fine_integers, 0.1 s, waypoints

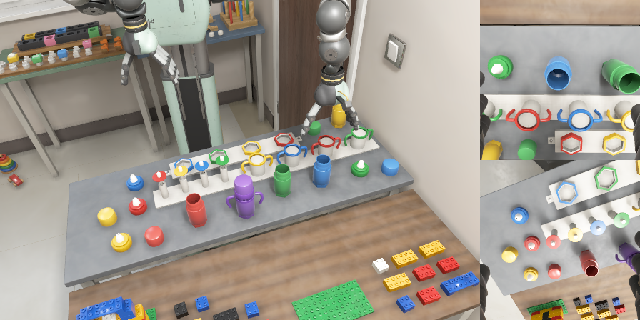R 411 -24 405, 0 0 -100, 0 100 0, 126, tips 0 -75 145, 23 74 147, 0 74 147, -23 74 147. L 514 477 258, 6 2 -100, 18 -98 -1, 126, tips 0 76 145, 23 -74 147, 0 -74 147, -23 -74 147. Base. Camera 1356 236 933, -73 -2 -68, 4 100 -7
41062,-2418,40480,-13,-31389,26,12610,0,-7530,14509,2303,7362,14674,0,7363,14674,-2303,7363,14674,51442,47691,25773,-31140,-2871,-957,12610,0,7572,14487,2303,-7405,14654,0,-7405,14655,-2303,-7405,14655,0,0,0

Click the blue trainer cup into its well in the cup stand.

40993,-2426,40447,-12,-31401,13,12610,0,-7528,14510,2303,7360,14675,0,7360,14675,-2303,7360,14675,49306,47799,25445,-31241,-2464,48,12610,0,7571,14487,2303,-7408,14654,0,-7408,14654,-2303,-7408,14654,-41,28,1
